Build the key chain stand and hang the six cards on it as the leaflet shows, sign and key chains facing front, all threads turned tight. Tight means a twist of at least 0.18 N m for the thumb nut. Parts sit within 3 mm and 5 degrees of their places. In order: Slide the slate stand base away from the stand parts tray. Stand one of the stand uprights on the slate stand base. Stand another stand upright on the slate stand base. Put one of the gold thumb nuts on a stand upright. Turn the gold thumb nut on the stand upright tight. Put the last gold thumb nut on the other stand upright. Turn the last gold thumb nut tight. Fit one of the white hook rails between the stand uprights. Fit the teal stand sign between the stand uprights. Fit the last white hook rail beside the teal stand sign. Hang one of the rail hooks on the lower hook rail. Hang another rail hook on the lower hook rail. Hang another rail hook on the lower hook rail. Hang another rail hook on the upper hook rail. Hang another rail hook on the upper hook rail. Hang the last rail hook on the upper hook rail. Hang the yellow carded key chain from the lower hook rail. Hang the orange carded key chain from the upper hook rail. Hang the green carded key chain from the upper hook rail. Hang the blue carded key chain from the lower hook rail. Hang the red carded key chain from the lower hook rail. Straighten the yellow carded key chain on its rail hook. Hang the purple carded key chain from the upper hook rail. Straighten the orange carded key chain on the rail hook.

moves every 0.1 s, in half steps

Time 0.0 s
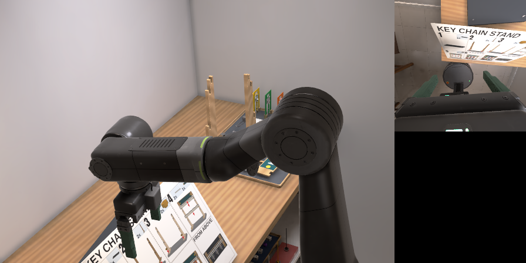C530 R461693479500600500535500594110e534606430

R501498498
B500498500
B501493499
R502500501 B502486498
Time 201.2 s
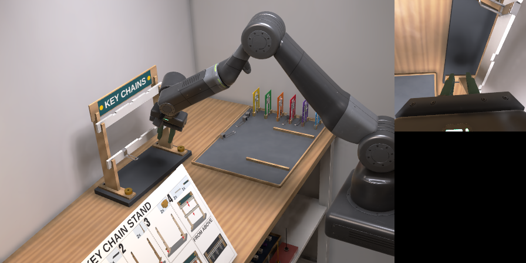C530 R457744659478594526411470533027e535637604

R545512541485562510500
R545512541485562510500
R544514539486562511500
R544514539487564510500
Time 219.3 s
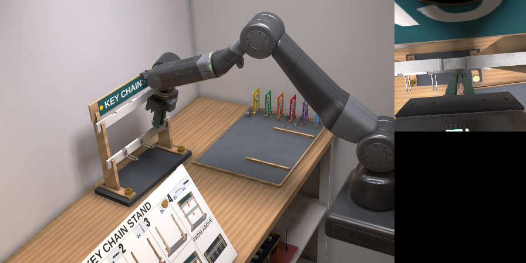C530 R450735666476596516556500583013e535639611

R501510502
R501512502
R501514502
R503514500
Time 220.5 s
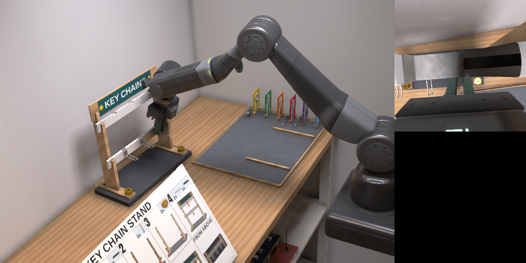C530 R450742667475595517557500582013e533642611

hold
hold
hold
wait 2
R511480501500496500500
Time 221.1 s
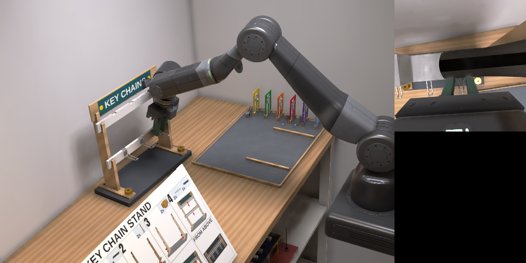C530 R450742667475595517557500582024e533642611

R525466506500490497503
R556472530503474490500
R582488555506456482500
R596500574507444477500
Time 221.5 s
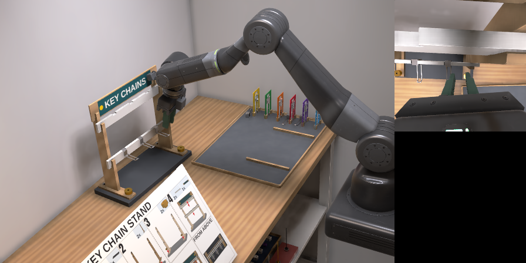C530 R461737673479597515541495591024e539638614

R601504581506438475503
R603510582504438476500
R601514583504438476500
R597520584506438478500
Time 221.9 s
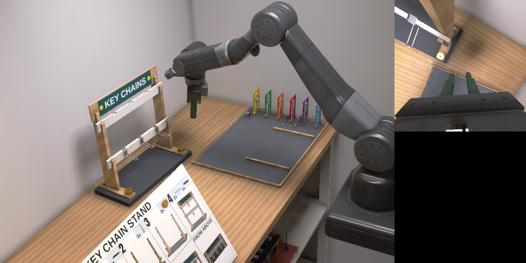C530 R482739690490599511496489599027e545638625

R594524587506436478500
R594530587508436478500
R591536586510436480500
R591542584510438480500
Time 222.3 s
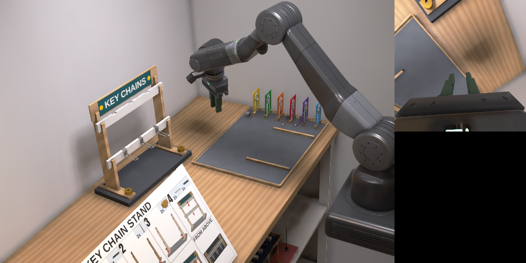C530 R501746709499599513449488586027e549642636

R591550581508438478500
R589554578508436478500
R585556576508438478500
R572556566508448481500
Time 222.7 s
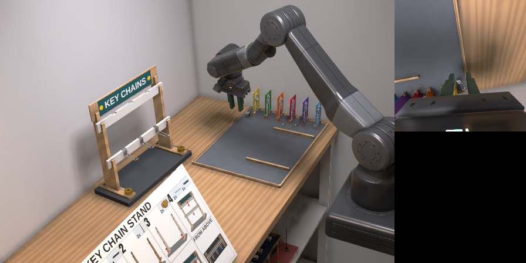C530 R520757726507598520416495553027e553648647

R555550551504462486500
R529530528504478492500
R509508508503492498500
hold
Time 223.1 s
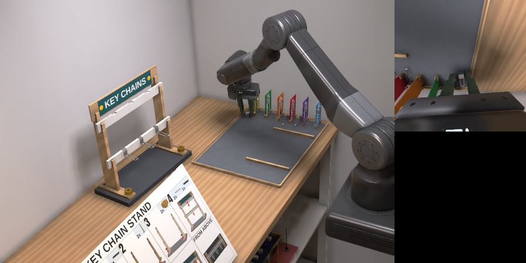C530 R528765734510597524407500537027e554653652

hold
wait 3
R499498496
hold
hold
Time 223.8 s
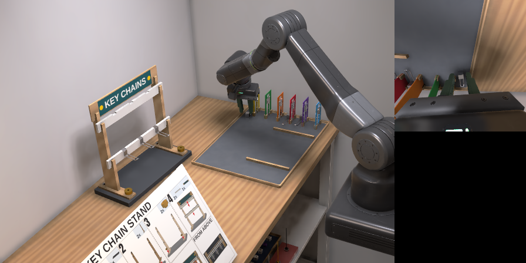C530 R528765733510597524407500537027e554653652

hold
R501514502
R502528506500498500500
R503532508
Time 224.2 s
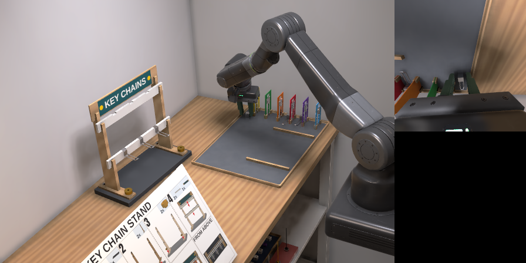C530 R528769734510597524407500536027e554655653

R502524506
R501514502501500502500
hold
hold
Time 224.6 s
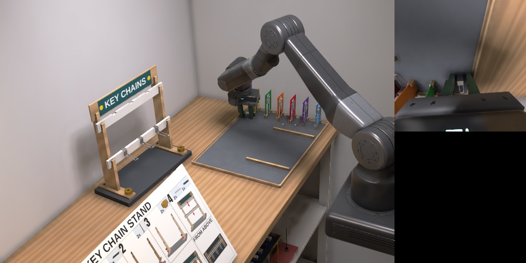C530 R528772735509597524407500536027e553658655

R500498497500500500473
hold
hold
hold
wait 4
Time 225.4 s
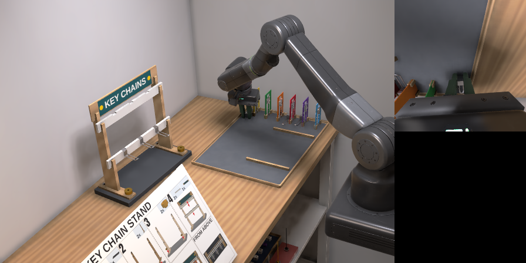C530 R528772735509597524407500536013e553658655

R502490496
R501482494
R498468491
R495460484500496500500
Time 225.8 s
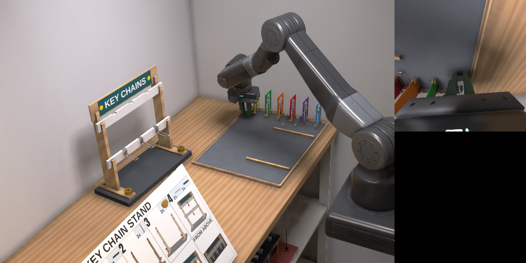C530 R528767734509597524407500536013e554656654

R491474456500480500500
R488498430500464500500
R486514417500456500500
R487522421500458500500
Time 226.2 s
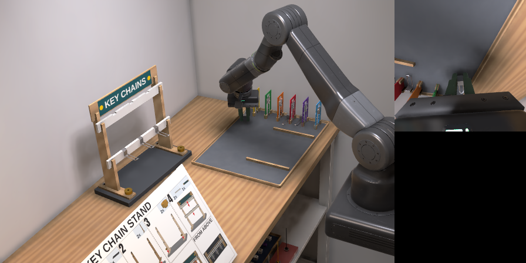C530 R525767722504597525401500515013e554647647

R490522449500472500500
R498518478
R501512494498498501500
R502508499
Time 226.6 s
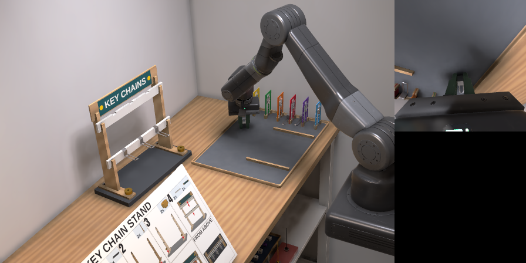C530 R524771716500597525400500502013e553647645

hold
hold
hold
R500498497500500500513
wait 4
